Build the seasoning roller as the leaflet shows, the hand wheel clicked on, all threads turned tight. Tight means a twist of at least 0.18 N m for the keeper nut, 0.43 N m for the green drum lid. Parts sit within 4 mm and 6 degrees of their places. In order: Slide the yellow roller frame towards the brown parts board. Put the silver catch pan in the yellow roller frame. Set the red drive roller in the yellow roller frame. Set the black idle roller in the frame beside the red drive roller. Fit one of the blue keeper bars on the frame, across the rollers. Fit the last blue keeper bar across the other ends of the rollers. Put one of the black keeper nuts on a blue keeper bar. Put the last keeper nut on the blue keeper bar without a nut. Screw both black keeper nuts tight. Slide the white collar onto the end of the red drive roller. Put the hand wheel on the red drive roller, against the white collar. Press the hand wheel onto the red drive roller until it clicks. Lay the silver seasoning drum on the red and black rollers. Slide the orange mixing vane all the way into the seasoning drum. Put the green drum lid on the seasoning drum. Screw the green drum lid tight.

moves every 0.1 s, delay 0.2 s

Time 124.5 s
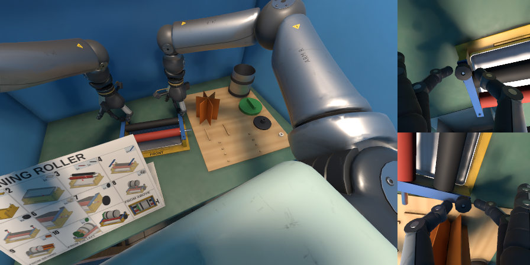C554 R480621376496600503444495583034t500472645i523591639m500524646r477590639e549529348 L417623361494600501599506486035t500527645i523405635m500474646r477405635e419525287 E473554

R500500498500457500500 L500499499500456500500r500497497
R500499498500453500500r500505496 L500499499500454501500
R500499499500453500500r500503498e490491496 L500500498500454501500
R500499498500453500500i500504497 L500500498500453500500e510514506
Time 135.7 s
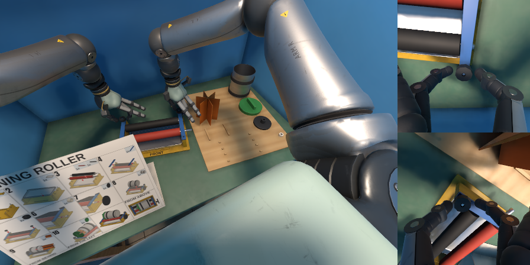C554 R480622375504600500581497441036t500472645i523602629m500526647r477603629e540520344 L417623361506600501403506478035t500527645i523397629m500475647r477398629e413535287 E473554

Rt500505500m500495500 Lt500496500m500505500
Rm500495500 Lt500496500m500505500
Rt500505500m500495500 Lt500496500m500505500
Rt500499500m500495500 Lt500496500m500505500
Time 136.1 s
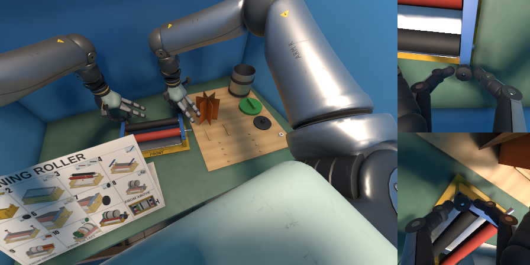C554 R480622375504600500581497441030t500475645i523602629m500523647r477603629e540520344 L417623361506600501403506479029t500525645i523397629m500478647r477398629e413535287 E473554

Rt500499500m500495500 Lt500496501m500501500
Rm500495500 Lt500499500m500504499
Rt500505499i500499501m500495498 Lt500494498i500502502m500512496r500503503
Rt500508498i500496504m500492496r500496503 Lt500490496i500506505m500519493r500506505
Ri500494505m500492497r500493506 Lt500488495i500508506m500521491r500506505
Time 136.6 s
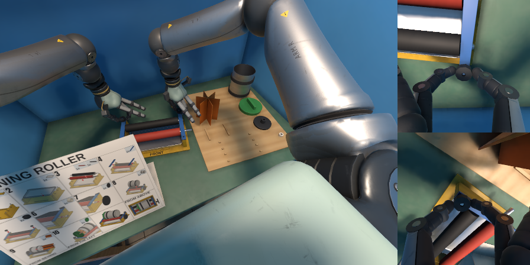C554 R480622375504600500581497441025t500475645i523602629m500518647r477603629e540520344 L417623361506600501402506479025t500522645i523397629m500480647r477398629e413535287 E473554

R500499499500506500500i500494505m500491497 L500499498501506500500t500487495i500507506m500521491r500506505
R501498499500516500500i500494505r500494505 L500499498501517500500i500506505r500506505
R501498499500528500500t500507498i500494505m500490497r500494505 L500498499500528500500i500507505m500520492r500507505
R500499499500538500500i500493505r500494505 L501498499500538500500t500488496i500506504
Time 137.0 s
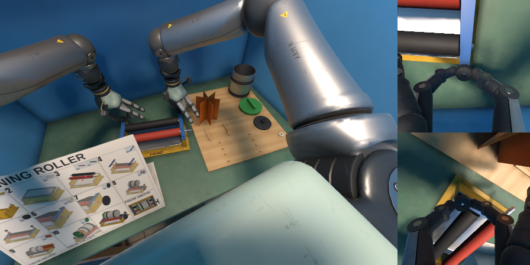C554 R480622375504600500577497436023t500477645i523597634m500517646r477597634e540520344 L417623361506600501401506485021t500521644i523405635m500482646r477404635e412534286 E473554

R500499499500543500500t500508498 L501499499500543500500e515493505
R501499499500546500500t500509497m500488495r500497502 L500499498500546500500i500504502r500504503
R501499499500547500500t500510497i500496503m500486495r500498501e500507502 L501498498500547500500i500504503r500505503e516500506
R501499499500547500500t500512496i500495503m500485494r500498501 L501498499501546500500i500505503r500504502e514504506
